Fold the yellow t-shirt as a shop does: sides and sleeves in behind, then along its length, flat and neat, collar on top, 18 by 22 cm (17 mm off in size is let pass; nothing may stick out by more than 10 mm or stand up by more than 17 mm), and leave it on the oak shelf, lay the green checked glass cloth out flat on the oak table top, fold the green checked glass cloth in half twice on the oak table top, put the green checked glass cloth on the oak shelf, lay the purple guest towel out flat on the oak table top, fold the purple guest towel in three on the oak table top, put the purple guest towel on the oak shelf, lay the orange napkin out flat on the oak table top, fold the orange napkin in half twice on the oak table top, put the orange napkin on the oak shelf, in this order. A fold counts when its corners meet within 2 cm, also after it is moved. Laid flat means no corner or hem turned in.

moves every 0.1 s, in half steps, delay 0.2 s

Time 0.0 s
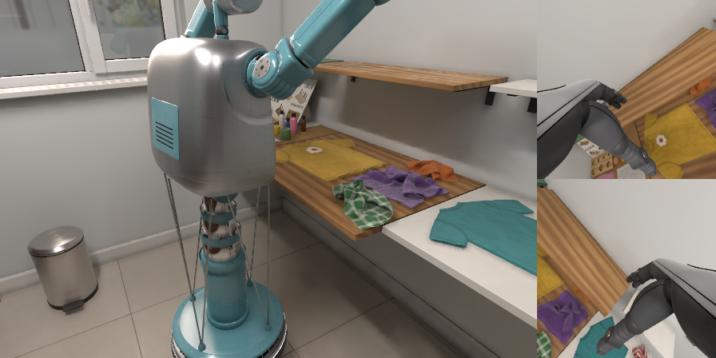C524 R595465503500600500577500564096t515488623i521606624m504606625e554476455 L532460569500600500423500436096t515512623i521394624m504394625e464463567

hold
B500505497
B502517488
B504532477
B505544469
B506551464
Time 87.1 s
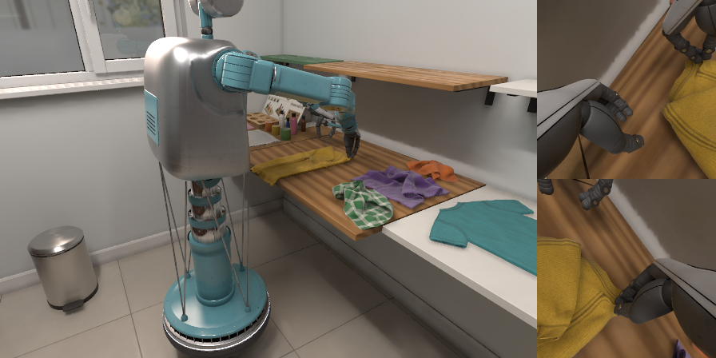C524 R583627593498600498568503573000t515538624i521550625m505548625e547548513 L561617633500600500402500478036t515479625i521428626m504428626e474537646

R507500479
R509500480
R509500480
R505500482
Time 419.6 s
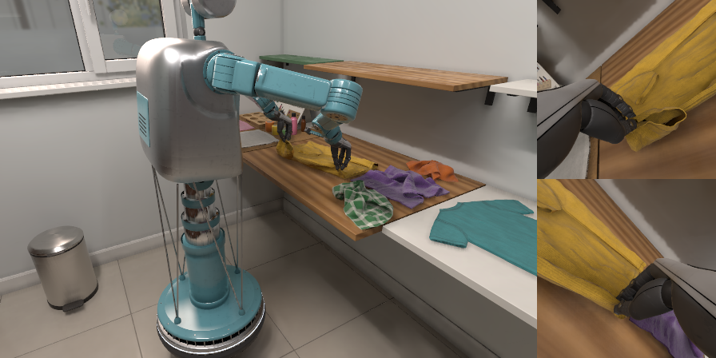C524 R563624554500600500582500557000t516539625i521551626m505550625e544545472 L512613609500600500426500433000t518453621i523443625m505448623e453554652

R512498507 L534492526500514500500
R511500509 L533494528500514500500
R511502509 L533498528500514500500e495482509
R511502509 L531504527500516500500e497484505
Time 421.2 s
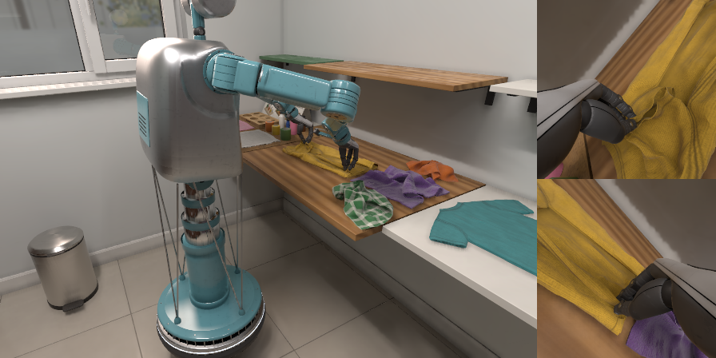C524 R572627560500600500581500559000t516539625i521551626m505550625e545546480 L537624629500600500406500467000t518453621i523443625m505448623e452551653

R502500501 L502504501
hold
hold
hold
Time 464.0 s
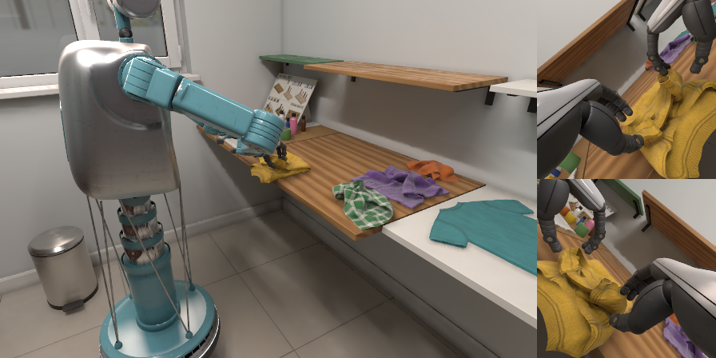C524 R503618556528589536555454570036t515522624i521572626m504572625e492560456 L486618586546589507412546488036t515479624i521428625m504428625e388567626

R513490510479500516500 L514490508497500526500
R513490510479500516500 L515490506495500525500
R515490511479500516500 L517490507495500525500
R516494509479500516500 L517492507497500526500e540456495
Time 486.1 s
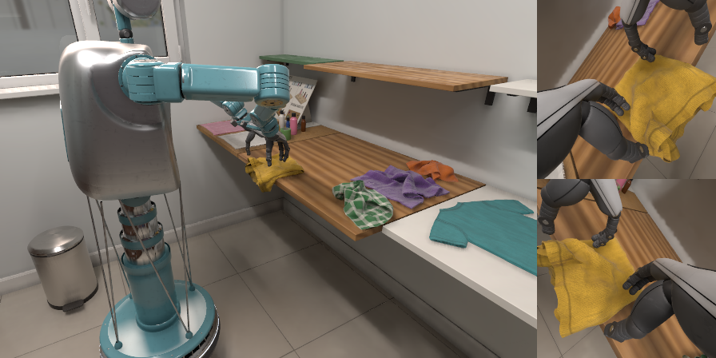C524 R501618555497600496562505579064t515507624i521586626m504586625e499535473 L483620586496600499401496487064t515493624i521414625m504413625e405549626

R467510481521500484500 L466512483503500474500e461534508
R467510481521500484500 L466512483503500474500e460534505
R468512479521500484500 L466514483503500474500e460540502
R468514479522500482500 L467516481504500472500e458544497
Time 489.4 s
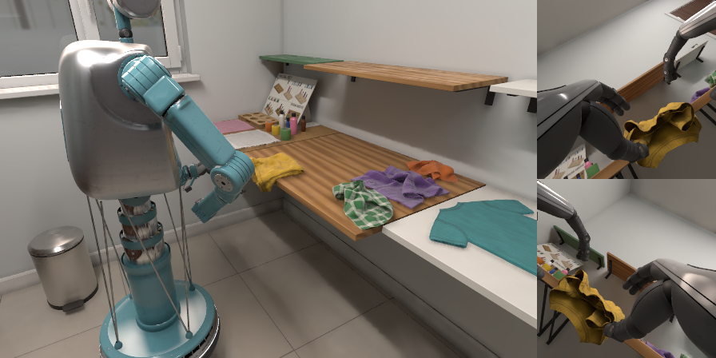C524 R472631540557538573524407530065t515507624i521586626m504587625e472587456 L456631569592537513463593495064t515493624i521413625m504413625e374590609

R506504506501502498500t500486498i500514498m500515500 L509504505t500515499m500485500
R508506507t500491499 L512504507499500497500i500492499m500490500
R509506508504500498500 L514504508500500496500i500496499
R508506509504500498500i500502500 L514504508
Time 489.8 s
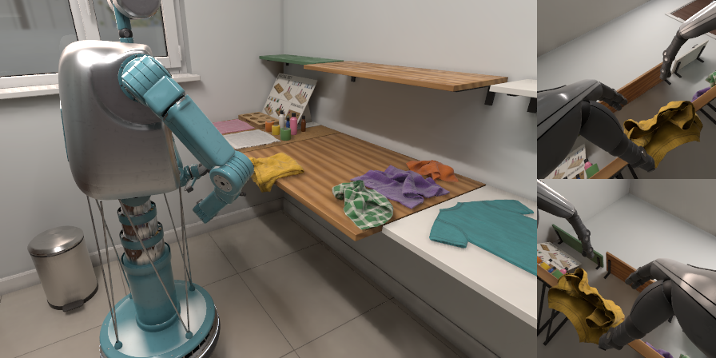C524 R473632541558537573523407529096t515491623i521602625m504604625e471588457 L458632570592537513464593495096t515510624i521397625m504397626e375590609

R509506508501502498500 L511506509501500498500
R509508508501502498500 L511506509499500497500
R509508508503502499500 L512506507500500496500
R510508510504502498500 L514506508
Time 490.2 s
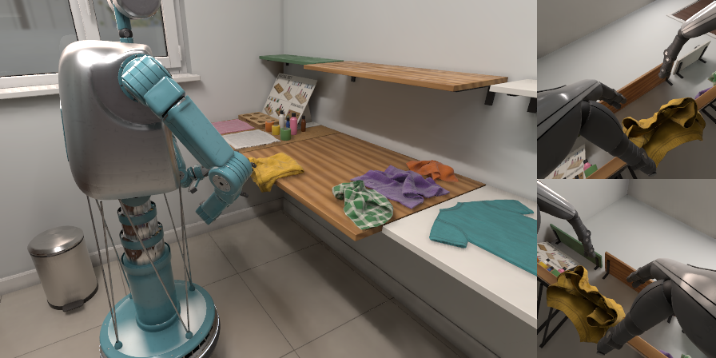C524 R475633543559534573522406527096t515488623i521606624m504606625e470589459 L460633572593534513466594495096t515512623i521394624m504394626e377590608

R511506509 L514504508501500498500
R509506508501502498500 L512504507501500498500
R509506508503502499500 L512506507502500497500
R508508509504502498500 L511506509500500496500
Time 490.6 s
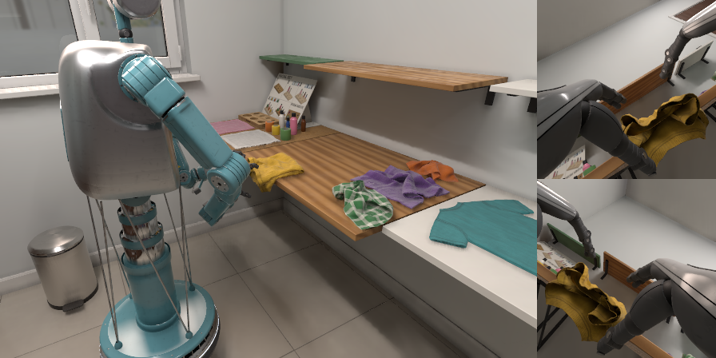C524 R478634545561532573520405525096t515488623i521606624m504606625e468590462 L463633573594532513468595495096t515512623i521394624m504394626e379591606

R509508508 L511506509
R509506508501502498500 L512506507499500497500
R509506508501502498500 L514506508
R511508509504502498500 L513506510501500498500
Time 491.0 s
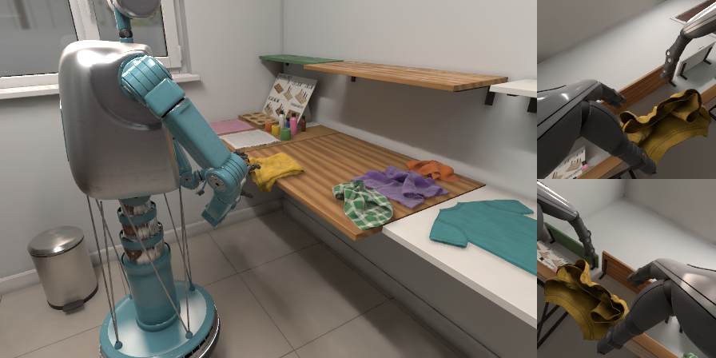C524 R480636547562530573519405523096t515488623i521606624m504606625e466591464 L466635575595530513471596496096t515512623i521394624m504394626e381591604

R513506510 L515506511501500498500
R516506512 L517506510501500498500
R520506514 L517508510501500498500
R520506514501500498500 L519508511
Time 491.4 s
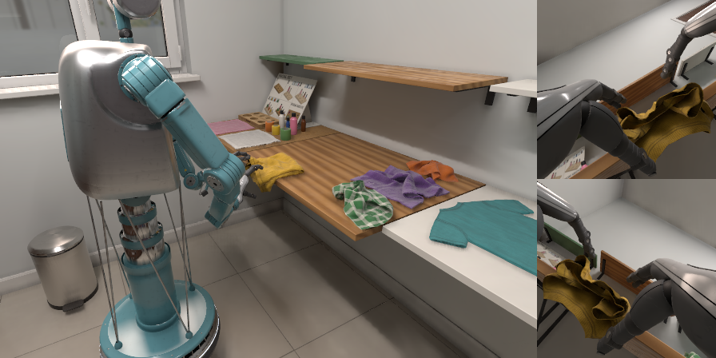C524 R482637549563527573518404521096t515488623i521606624m504606625e464592467 L469636577595528513473596496096t515512623i521394624m504394626e383592602

R523508513 L518508513499500497500
R523508513 L520508514
R523506513 L521508512
R523504513 L521506512
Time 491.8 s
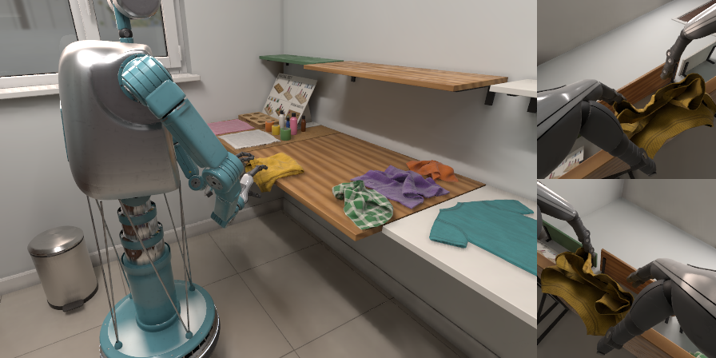C524 R487639552563526573517404520096t515488623i521606624m504606625e463593471 L473638580596526513474597496096t515512623i521394624m504394626e386593600

R524502514 L521502512
R524500514501500498500 L523502513
R523500513 L524502511
R521500512 L522500510
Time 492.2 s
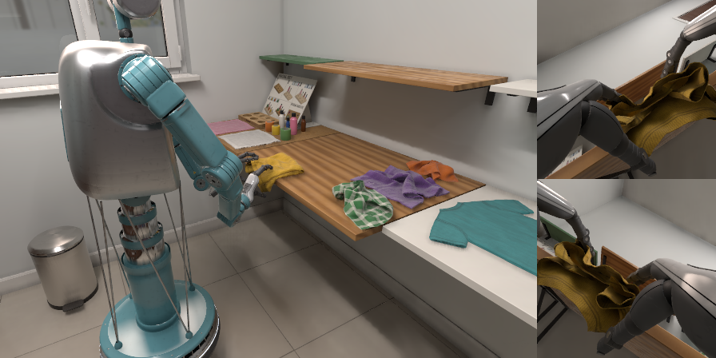C524 R492639555563526573517404520096t515488623i521606624m504606625e462593474 L478638582596526513474597496096t515512623i521394624m504394626e389593597

R519500511 L517500510
R511500509 L512500507
R507500504 L507500504
L503500502
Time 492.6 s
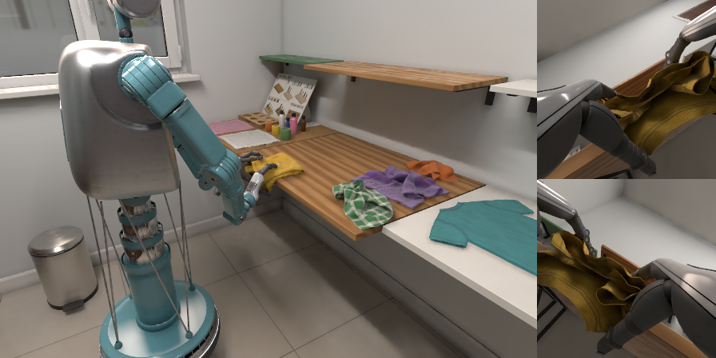C524 R496639557563526573517403520096t515488623i521606624m504606625e461592477 L482639584596526513474597496096t515512623i521394624m504394626e392593595

hold
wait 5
Rt500505501i500495501m500494500 Lt500491501i500505501m500505500
R498498499t500511501i500489501m500488500 L498498499t500485501i500511501m500511500
R497496498t500513501i500488501m500487500 L496496500t500485501i500512501m500511500
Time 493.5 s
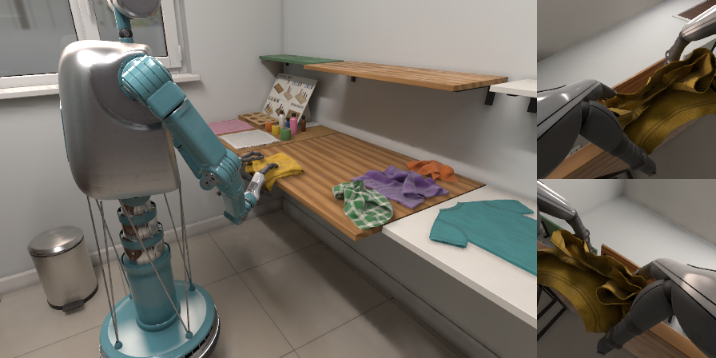C524 R497639557564526573517403520096t515488623i521606624m504606625e461592478 L483639585596526513474597496096t515512623i521394624m504394626e393593594

R496492495t500513500i500488500m500488500 L494492499t500488500i500512500m500511500
R492490493t500512500i500489500m500488500 L492490498t500488500i500511500m500511500
R491490495t500512500i500489500m500488500 L490490497t500487500i500511500m500512500
R492490493t500513500i500489500m500488500 L490490497t500487500i500511500m500512500
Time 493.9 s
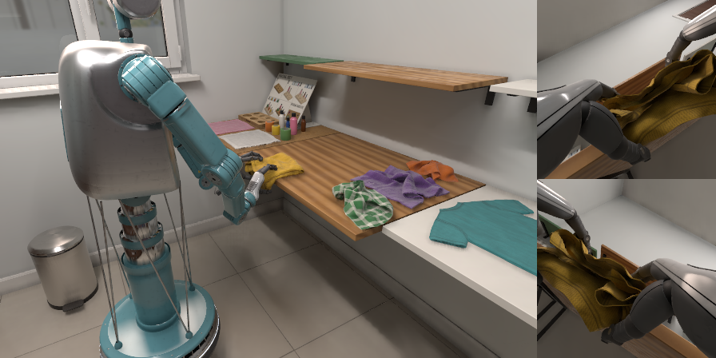C524 R496639557564526573517403520075t515502624i521592626m504592625e462592477 L482638585596526513474597496073t515496624i521408626m504406626e392592596

R491488495t500512500i500489500m500488500 L492490498t500490500i500511500m500512500
R492488493t500505500i500496500m500498500 L492490498t500496499i500504499m500502499
R492490493t501520496i500487497m500493498 L490490497t501481496i500513498m500507498e499494513
R492490493t503533490i499478494m500488497 L490490497501500498500t503468490i499522495m500512497
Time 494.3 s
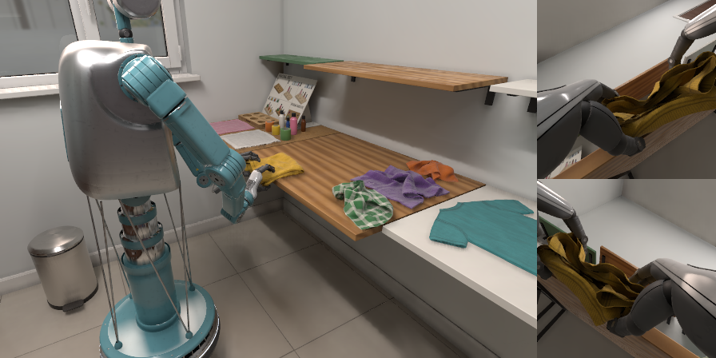C524 R494636556564526573517403520046t515516624i521578626m504577625e465591473 L480636584596526513474596496044t515481625i521422626m504421626e390591599

R492490493t503535487i499476493m500486496 L492490498t503466488i499523494m500514497
R491494495t502520493i500485496m500489498e509494496 L492494498t502480493m500511498
R493498496t501506499i500492499m500494500 L494496499t500493498i500508498m500506500
R495498497t500500501i500496500m500498501 L494498499t500499501i500504500m500502501
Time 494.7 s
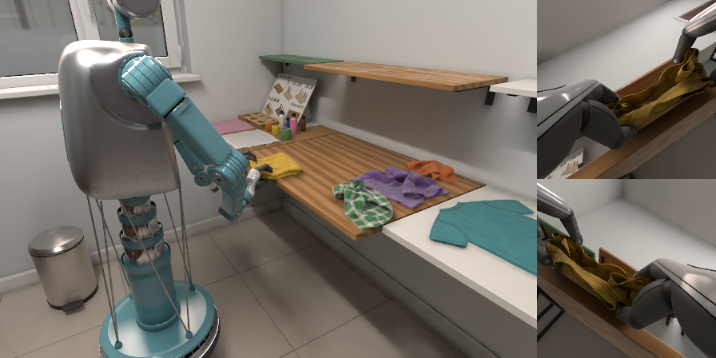C524 R493634554564526573517403520007t516541619i520561622m504566623e467590471 L478634583596526513475597497006t517458619i520439623m504433623e389590602

R496500495t499498502i500497501m500498501 L495500497t499502501i500503500
R496500495t499497502i500498501m500499501 L495502497t499504502i500502500m500500501
R495502497t499496502i500499501 L497502498t499504502i500501501
R495502497m500499500 L496500500t499504502i500500501
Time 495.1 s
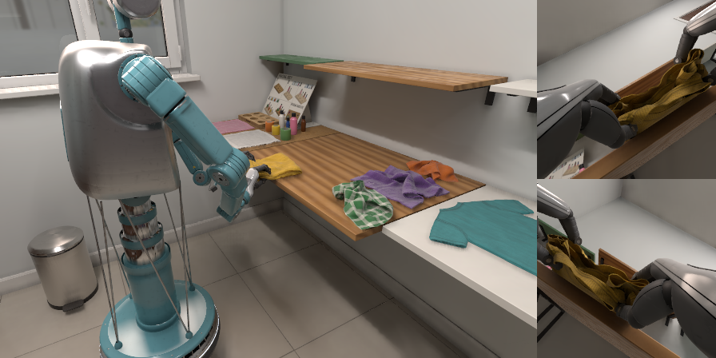C524 R491634553563526573517403520008t516539621i521561624m504563624e468590470 L477633583596526513475597497006t517459621i521439624m504436624e388590603

R495500497t500498501 L494500499t499504502i500499501
R495500497t500498501 L495500497
R495502497i501500500m500499501 L495502497
Rt500499500 L497502498m500501501
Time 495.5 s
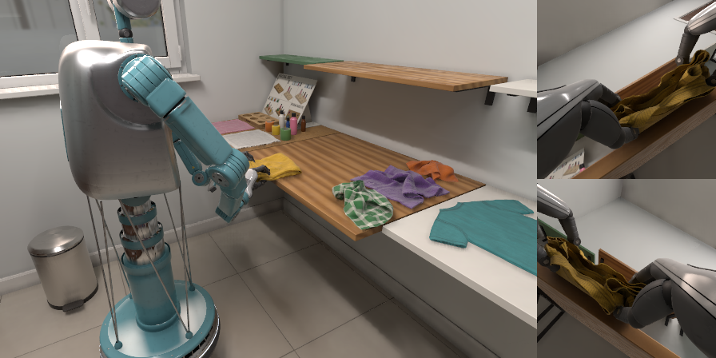C524 R490634553564526573517403520012t515534623i521561625m504562624e467590470 L476633583596526513475597497012t516465623i521439625m504436624e387590603

R497500498 L497500498
hold
R498500499i499500500 L498500499
hold
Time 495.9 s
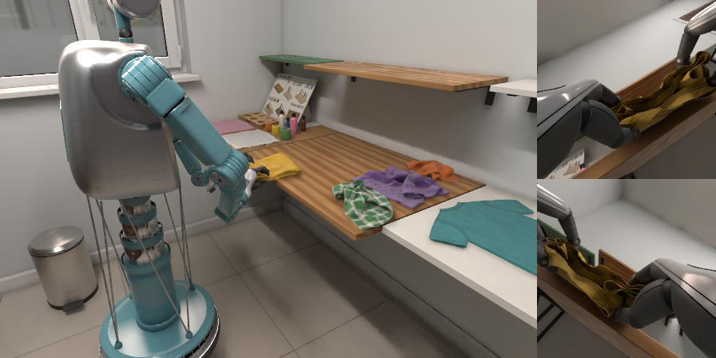C524 R490634552564526573517403520014t515532624i522561625m504562626e467590469 L475633582596525513475597497014t515466624i521438625m504437625e387590603

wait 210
Rt500503500i500498500m500499500 Lt500497500i500502500m500501500
Rt501514496i500491497m500495498 Lt501486495i500509497m500505498
Rt503526490i499483494m500490496 Lt503474489i500517493m500509496
Rt504533483i499478490m500487494 Lt504467483i499522490m501512494
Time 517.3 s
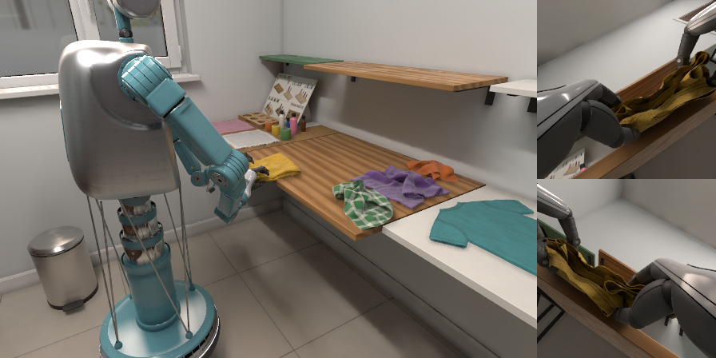C524 R489634552564526573517403520012t515533624i521560625m504561626e467590469 L475633582596525513475597497011t515465624i521439625m504438625e387590603

Rt504531484
Rt504531484
Rt505532484i500479490m501489495 Lm500510496
Ri499478490m501488495 Lt502469483
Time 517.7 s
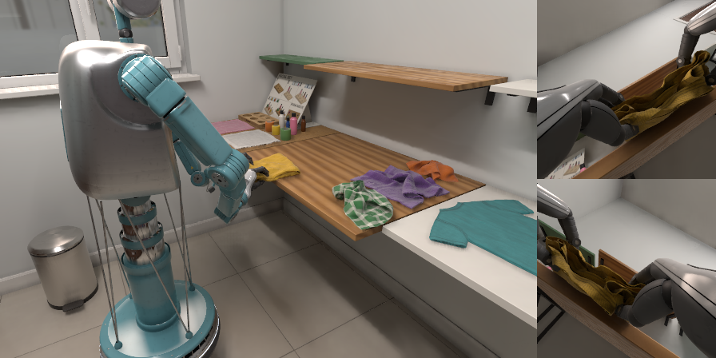C524 R489634552564526573517403520005t515538623i520557624m503558624e467590469 L475633582596525513475597497003t518460623i526443624m505441624e387590603

Lt502468483i494520491m500511496
Rt505533483i501477489
Ri497477489m501487494 Li496522490m500511495
Li502523490
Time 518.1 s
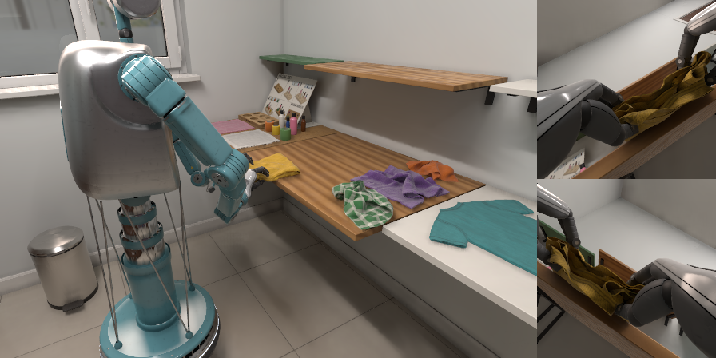C524 R489634552564526573517403520005t516538623i523557624m503558625e467590469 L475633582596525513475597497002t515460623i520442624m505442624e387590603

Lm500511495
Rm502487494 Lt505467482i499523489
Li498523489
Lm500511495
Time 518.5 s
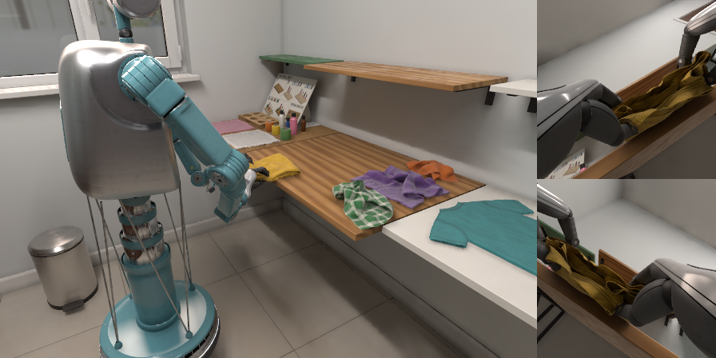C524 R489634552563526573517403520004t515538623i520557625m503558625e467590469 L475633582596525513475597497002t516460623i521443625m505443624e387590603

R500498500499500502500 L500498500499500502500
R500494500 L500494500
R503486499496500502500 L502486501500500504500
R503480499495500504500 L503480502500500507500
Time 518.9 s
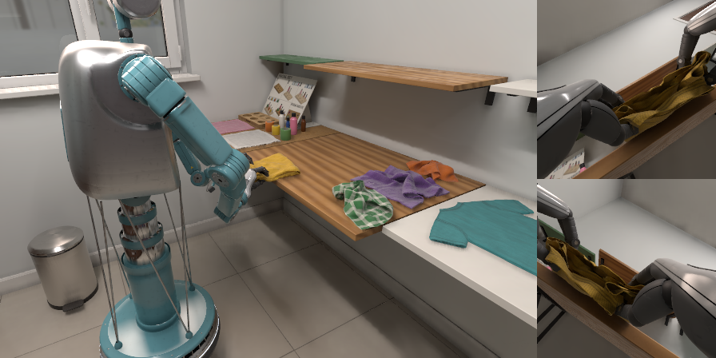C524 R489634552563526573517404520004t515538623i520557625m504557625e468590469 L475633582596526513474597496002t516460623i523443625m504443624e387590603

R504472500494500506500 L503474502499500509500
R503468502493500508500 L504470500499500511500
R505466503492500507500 L506468501499500511500
R508468502492500507500t505534482 L508468502499500511500t504466482
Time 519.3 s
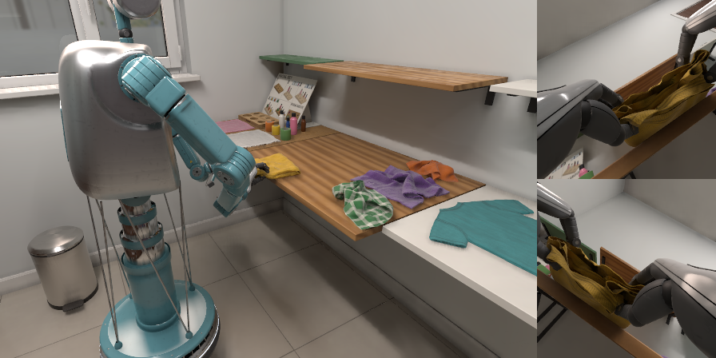C524 R490629552562532572521405524004t515538623i520557624m504557625e472587465 L475629582594531513469595496002t516461623i523443625m504443624e385587608

R511468504492500507500i500477489 L509470505499500511500
R511468504491500508500e529470486 L510470506498500512500
R512468507491500508500 L511468504498500512500i496523489m501511495
R512470507491500508500 L511468504498500512500
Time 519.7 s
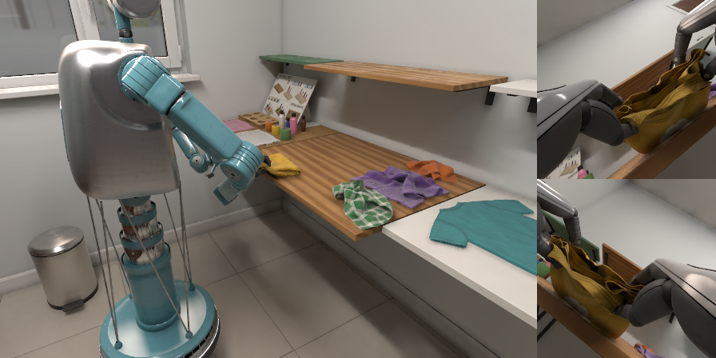C524 R492622553560540569526408530004t515537623i520557624m504557625e478582461 L477622583591539513461592495002t516461623i523443625m504443624e383583615

R511472504492500507500i499477489 L510472506499500511500
R510476503494500506500 L509478505499502509500
R505484503495500504500t505535482 L505484503500502507500t504465481i497523489
R503492502 L502490501500500504500
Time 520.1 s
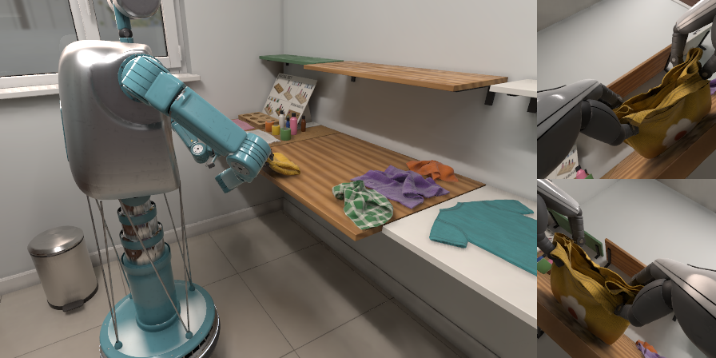C524 R494616554558548566531412536004t515537623i520556624m504557625e483576458 L479617584587548512453588493002t516461623i522443625m504444624e382578620

R502496501499500502500m501487494 L500496500
Ri499477489 Lm501511495
hold
hold
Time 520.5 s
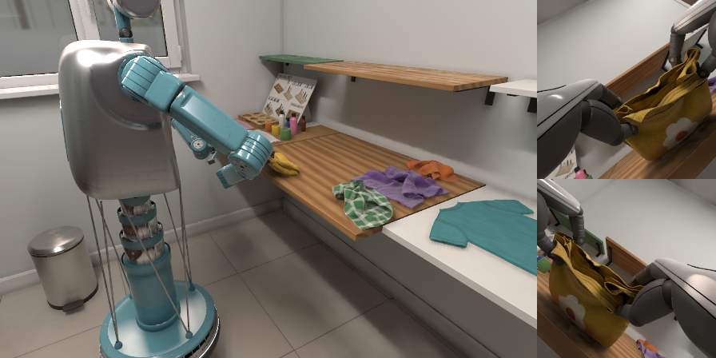C524 R495615554557550565533413537004t516537623i520556625m505556625e484574457 L479615584586550512450587493002t516461623i521443625m504444624e381576622

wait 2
R503498499499500502500 L502498501499500502500e507494504
R504492500 L503492502496498502500
R510484503499498506500 L510484503495496504500
R515476506499498511500 L513476505493496508500
R520468509498498515500 L515470506491494508500
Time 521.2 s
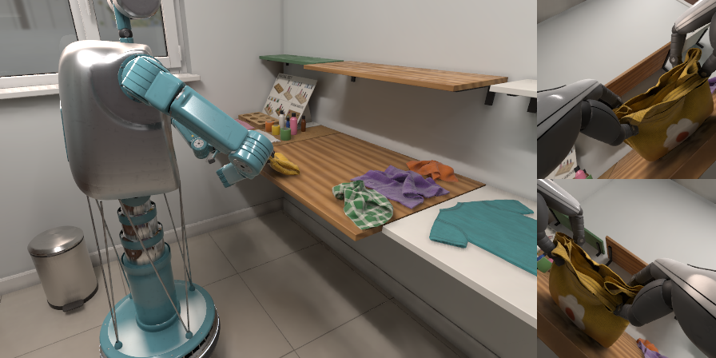C524 R495614554557551565534414538004t516536624i522556625m505556625e485574457 L480614584585551511450586492002t516461623i521443625m505444624e382576622

R522466510498498515500t504536481e520468493 L517466510490492510500
R522466510498498515500e519466495 L518464508490494510500
R523466508498498515500e518468492 L518464508490494510500i498524489
R525464509498498515500e517468491 L518464508490494510500
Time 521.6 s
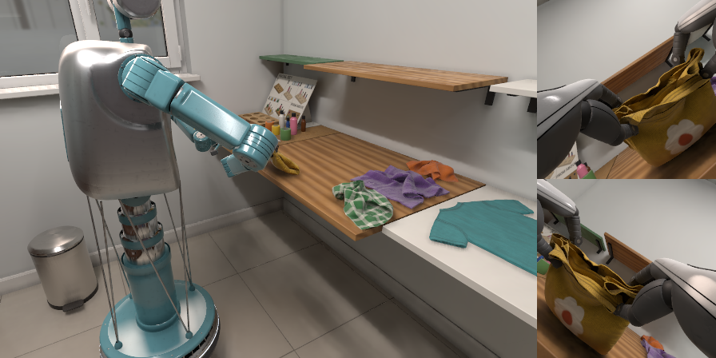C524 R499608556550556565541418539004t516536624i522555625m505556625e488568455 L483608586582557512445582484002t516461624i521444625m505444624e383573624

R524464511497498517500t504537481e516468493 L519466511489494512500
R525466512496500516500e515468497 L521466512490496513500t504463480i497523488
R523468513495500513500e515468502 L523466513493498512500m500511494
R527468513495500513500i498477489 L524468514493498512500
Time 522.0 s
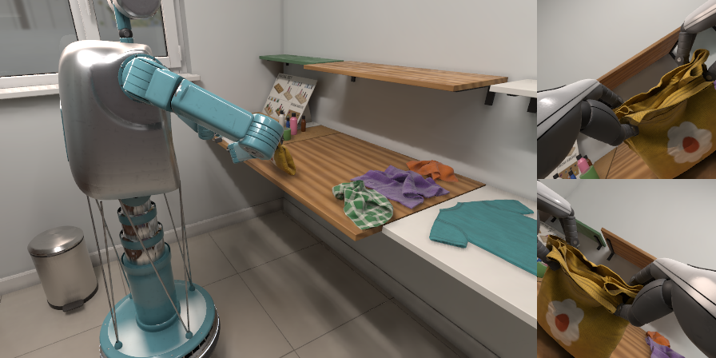C524 R504601558543563565550424541004t516536624i522555625m505556625e492561453 L487601587576564510440576476002t516462624i522445625m505444624e385569626

R527468513494500515500 L526468515492498514500
R526470515492500514500 L527470513492500514500
R526468515493500512500 L526468515493500512500m500511495
R526468515493500512500m500487494 L526468515493500512500e519460511
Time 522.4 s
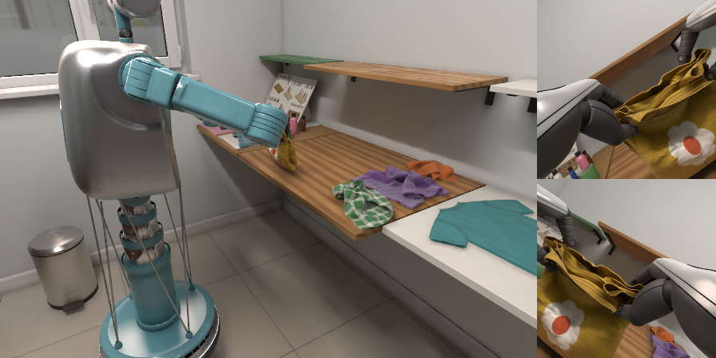C524 R509595561535570562558431544004t515536624i520555625m505556625e495554453 L492595590570571508433568470002t516462624i522445625m505444624e389563628

R524466514493500512500 L524466514493500512500e522456510
R519460511493500512500 L519462511493500512500
R514456508491500511500e510450506 L514458508493500512500
R510452506492500509500e509448505 L510452506494500510500
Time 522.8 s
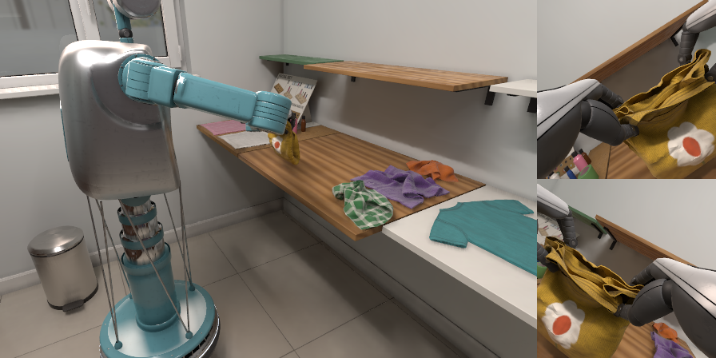C524 R514588564529576559564439547004t515536624i520555625m506555625e497547455 L497588593563578504427560467002t516462624i522445625m505444624e393555630

R509452505495500509500e507450504 L509448505495500509500
R505450503495500509500 L507448504495500509500
R503448502495500509500 L504448505495500509500
R500448500496500507500 L497448501496500507500
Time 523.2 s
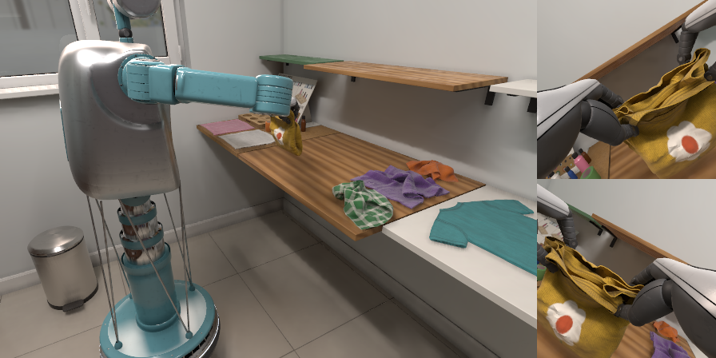C524 R516578566523581555568447550004t515535624i520554625m506555625e499536456 L499578594556583500423553464002t516462624i522445625m505445624e396546632

R495446497497500505500 L493446496497500505500
R491444492498500503500e500456493 L490444494498500503500e499462506
R486444492498500503500 L486444492e499460506
R484444491 L484444491499500502500t505462480
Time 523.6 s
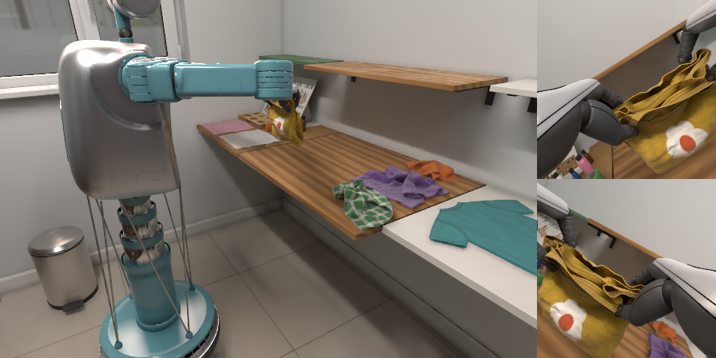C524 R516567565518583552571452552004t515535624i520554625m506555625e499528456 L499567594552585497420548463002t516462624i522445625m505445624e397539633

R484442491499500502500 L484444491498500503500
R484442491499500502500 L486442492
R484444491498500503500 L484442491499500502500
R484444491e493458492 L484444491498500503500
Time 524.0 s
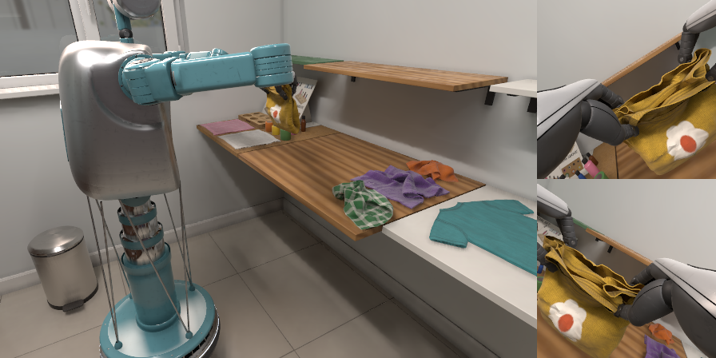C524 R513555563517584552572454552004t515535624i520554625m506555625e499519453 L496555593551586496420546462002t516462624i522445625m505445624e397531634

R484444491e489458491 L484446491
R486450492497500501500 L486448492
R488456493 L488456493499500502500
R493470496499500502500 L493470496
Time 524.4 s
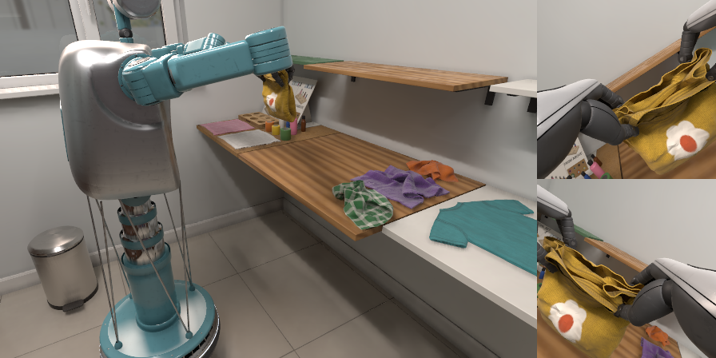C524 R509543562516585551572455552004t515535624i520554625m506555625e497511452 L493543591549587495419544462002t516462624i522445625m505445624e396525634

R497482498 L497482498
L498492499
hold
R500500500
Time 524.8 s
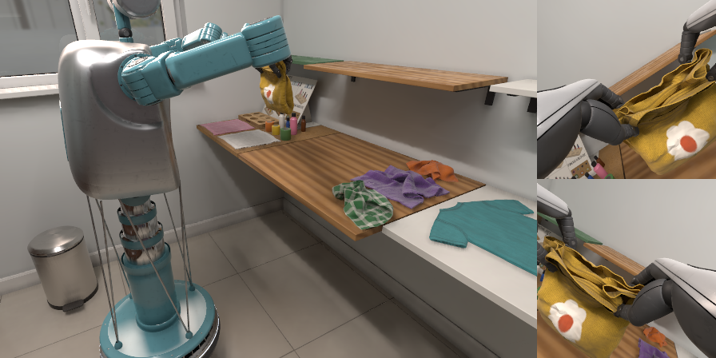C524 R507536560515585550573456553004t515535624i520554625m506555625e496507451 L491536590549587495419543462002t516462624i522445625m505445624e396521634

hold
hold
hold
hold
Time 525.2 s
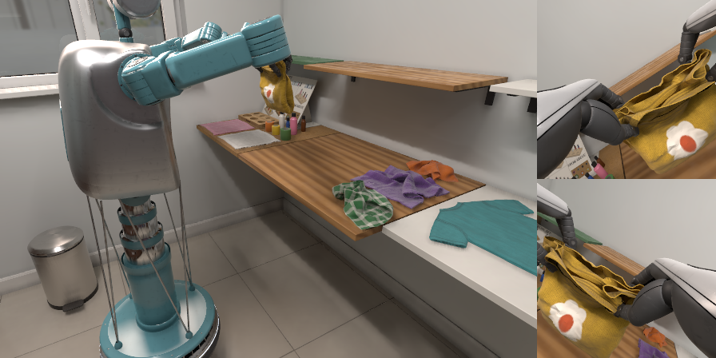C524 R507536560515585550573456553004t515535624i520554625m506555625e496507451 L491536590549587495419543462002t516462624i522445625m505445624e396521634

hold
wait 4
R498494499e503508499 L500492500
R498480499e508524502 L498480499e505512496
R498464499e507528504 L497464498e509518492
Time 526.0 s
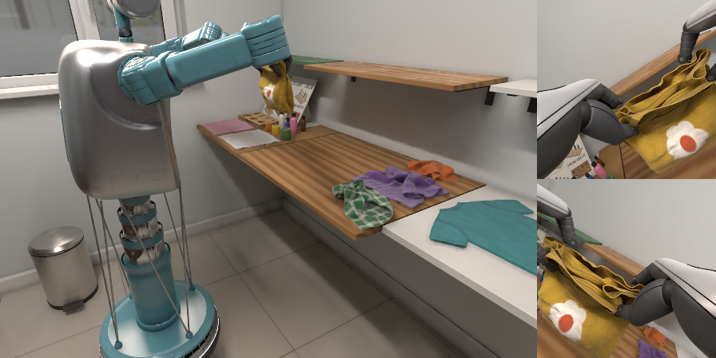C524 R507536560515585550573456553004t515535624i520554625m506555625e496507451 L491536590549587495419543462002t516462624i522445625m505445624e396521634

R498452499e505520507 L498454499e510510487
R500446500e500510512 L500444500e512496484
R500448500e497500510 L500448500e509490484
R500458500e496494507 L500458500e503486486
